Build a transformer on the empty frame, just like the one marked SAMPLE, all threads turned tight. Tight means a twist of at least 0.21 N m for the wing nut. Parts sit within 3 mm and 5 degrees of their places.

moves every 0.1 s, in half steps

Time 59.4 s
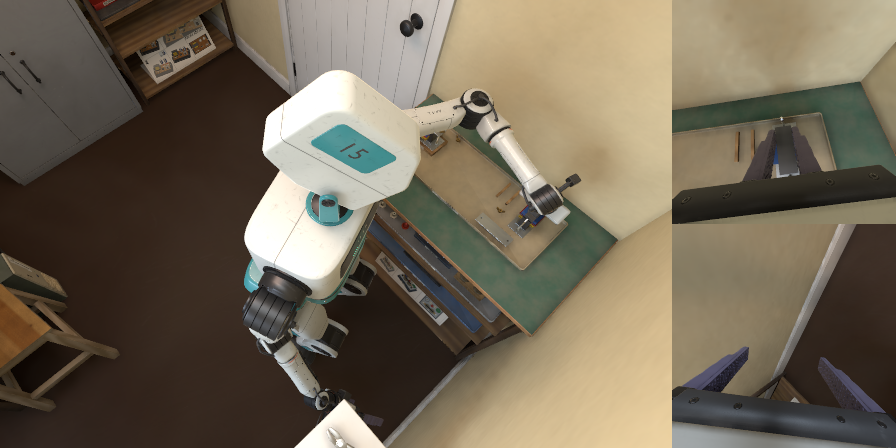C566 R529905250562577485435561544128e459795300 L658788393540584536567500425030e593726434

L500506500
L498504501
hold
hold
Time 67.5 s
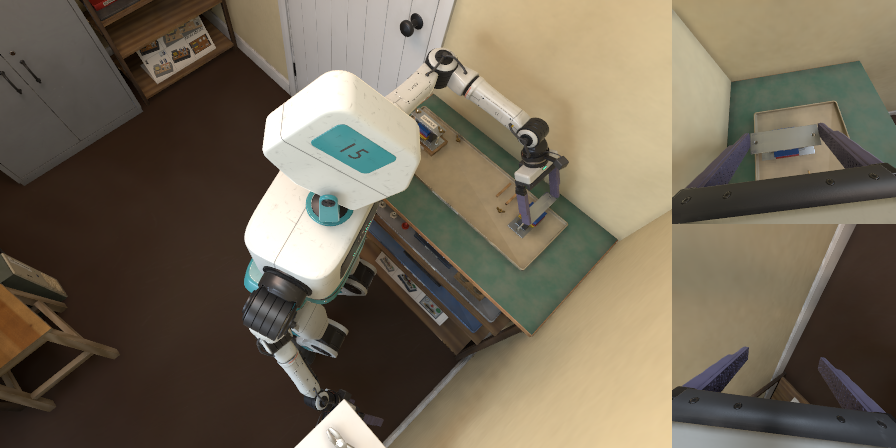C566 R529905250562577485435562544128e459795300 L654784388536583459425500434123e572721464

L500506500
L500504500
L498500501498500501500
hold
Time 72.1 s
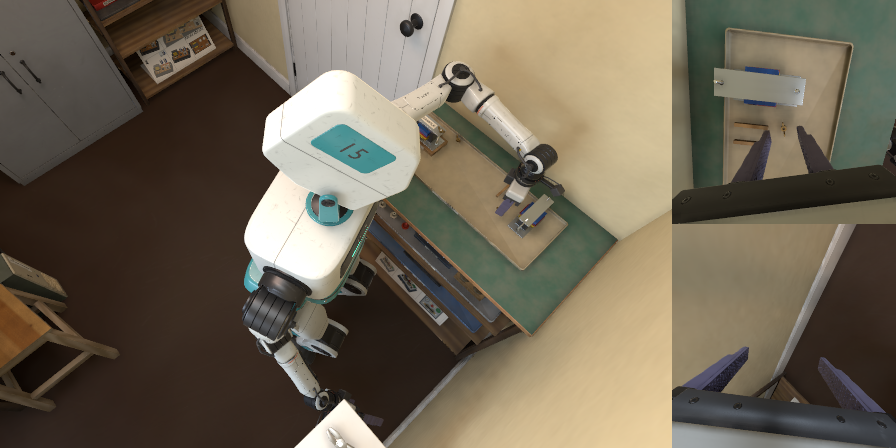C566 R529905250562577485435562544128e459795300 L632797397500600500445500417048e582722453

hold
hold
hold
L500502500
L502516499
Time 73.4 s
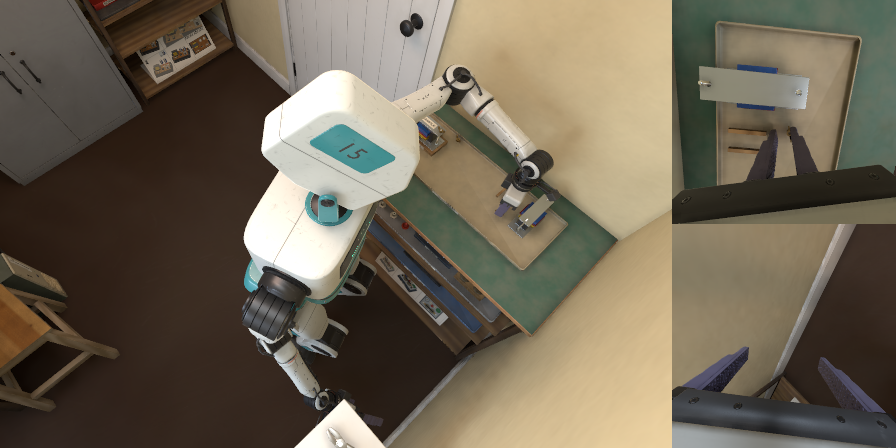C566 R529905250562577485435562544128e459795300 L633803396500600499443500418024e583724452

L501480502
L500468500
L498468501
L500480500
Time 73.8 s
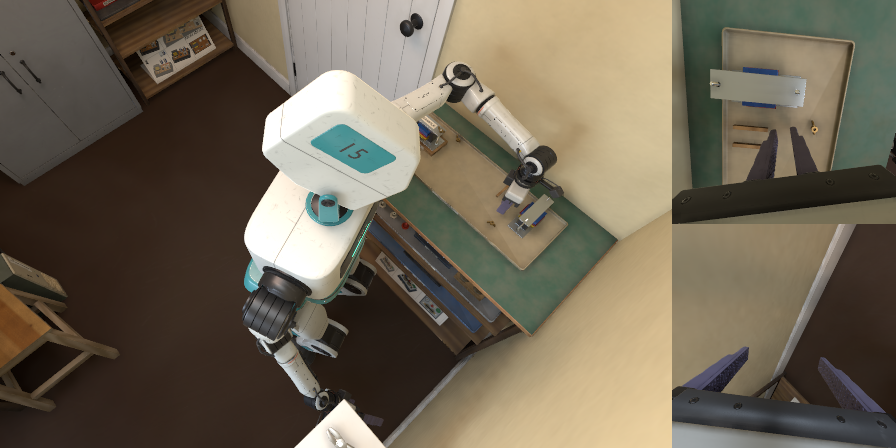C566 R529905250562577485435562544128e459795299 L633798397500600500443500418024e583721452

L500494500
hold
hold
L497500493494500490500
L494502485487498479500
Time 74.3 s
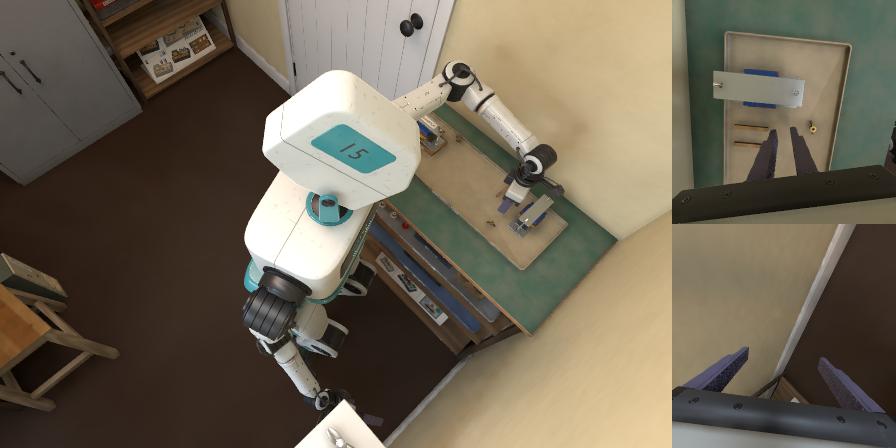C566 R529905250562577485435561544128e459795299 L632797396503600498443500418024e581721454

L488502481481498471500
L488500477477500466500
L487498475476500462500
L485498474476498462500
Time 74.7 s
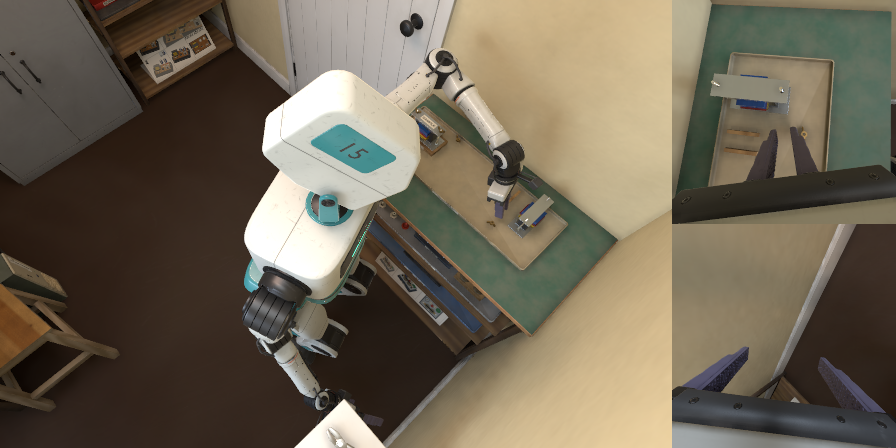C566 R529905250562577485435562544128e459795299 L630797391528594483444501417024e570721465

L485496474477498464500
L486496476475498465500
L486496478475500465500
L485496480479500470500
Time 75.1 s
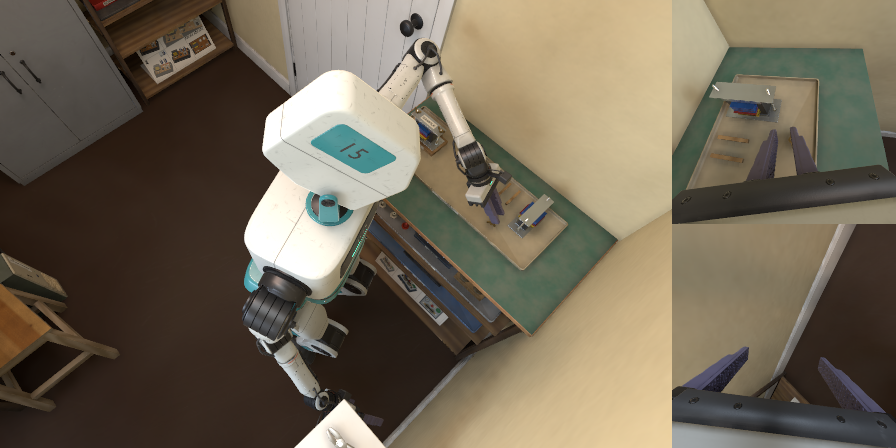C566 R529905250562577485435562544128e459795299 L626796386552578467446500416024e560720473

L490496487488500481500
hold
L502500499
hold
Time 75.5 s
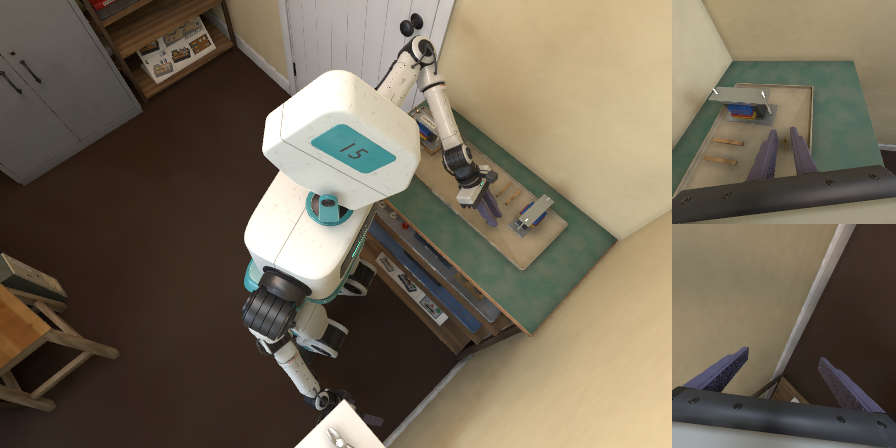C566 R529905250562577485435562544128e459795299 L625796384558572462446500416024e558720474

L502502499
L500514500500502500500
L501528502
L501528502500502500500
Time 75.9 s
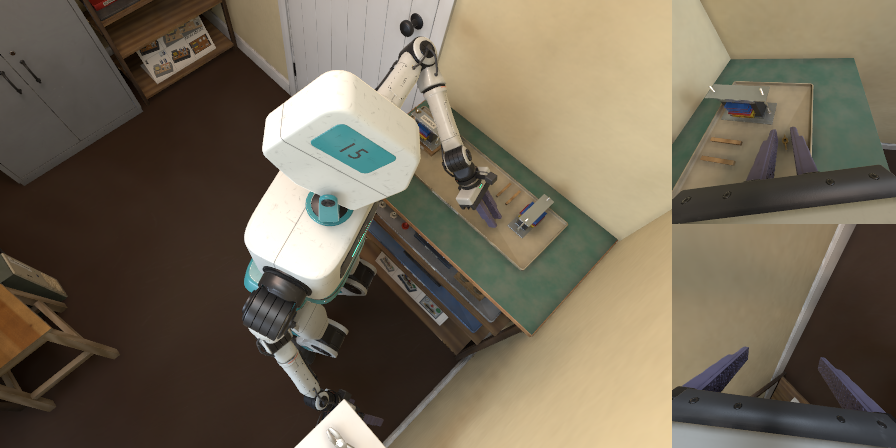C566 R529905250562577485435562544128e459795299 L625799384558572462445500416024e559720473

L500520500500504500500
L498514501
L500508500
L500504500
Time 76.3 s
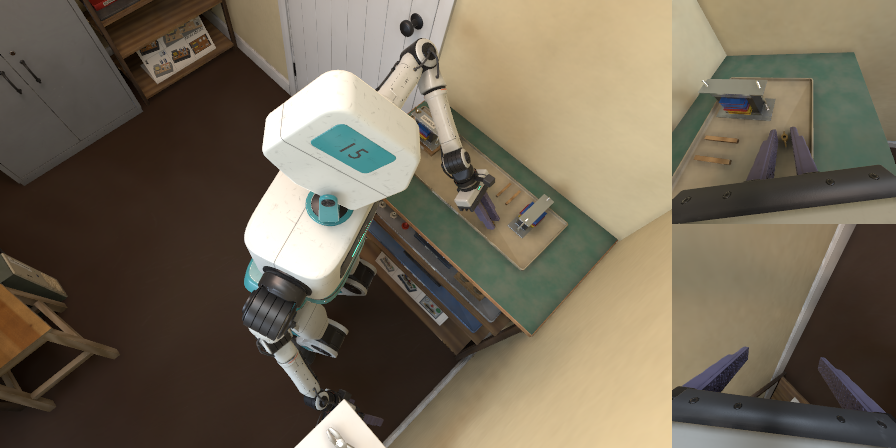C566 R529905250562577485435562544128e459795300 L625802384557572461443500418024e559721473

L500502500
hold
hold
L500500500500500500484
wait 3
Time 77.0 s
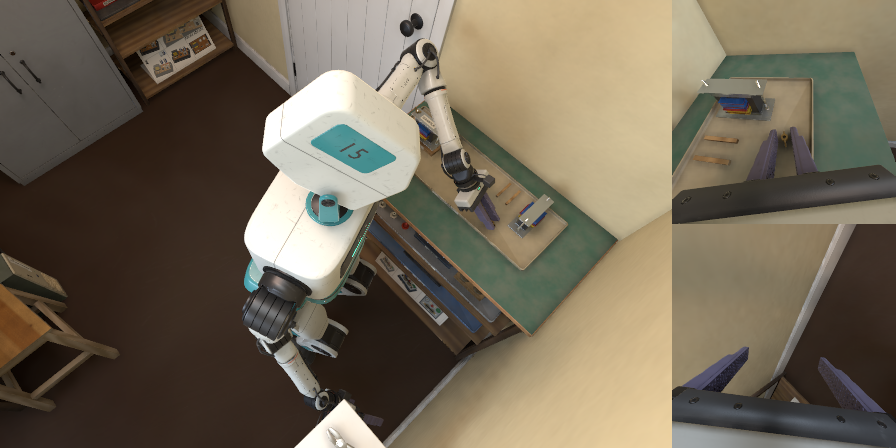C566 R529905250562577485435562544128e459795299 L625802384557572461443500418023e560721473

hold
hold
L500494500
L500484500500500500496
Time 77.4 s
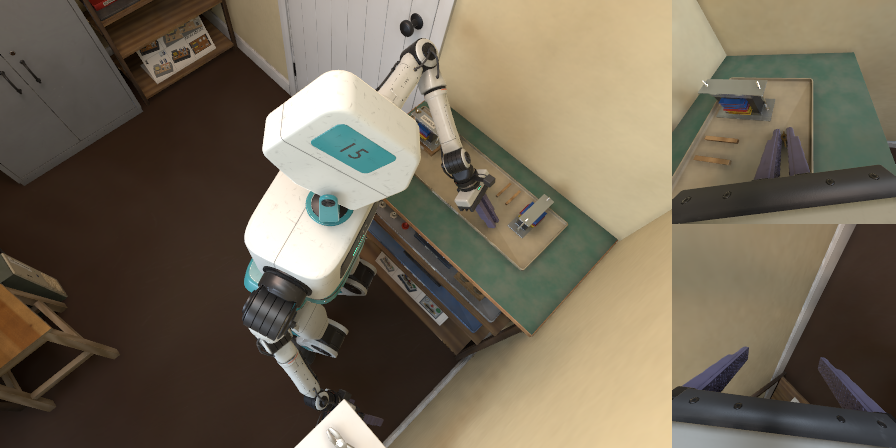C566 R529905250562577485435562544128e459795299 L625802384557572461444500417011e559721473

L502478504503488507500
L501480508510470520500
L500488511516452534500
L496500517518438549500e585512439
